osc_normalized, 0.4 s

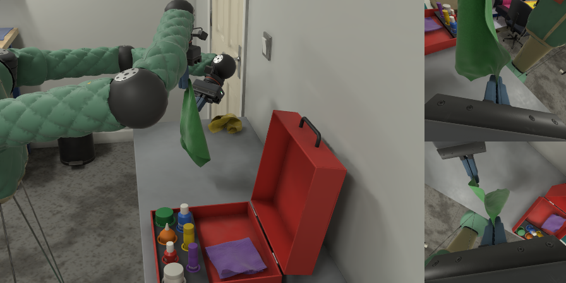R 678 -5 340, 3 4 -100, 72 -69 0, 2. L 719 108 193, -61 -52 -60, -67 74 3, 2. Base. Camera 532 -1376 831, 15 88 -45, 99 -17 1

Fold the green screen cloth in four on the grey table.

[0.134, -0.131, -0.077, 0.028, -0.027, 0.020, 0.99, 0.098, 0.091, 0.114, 0.205, -0.205, 0.241, 1.00, 0.000, 0.000, 0.000]
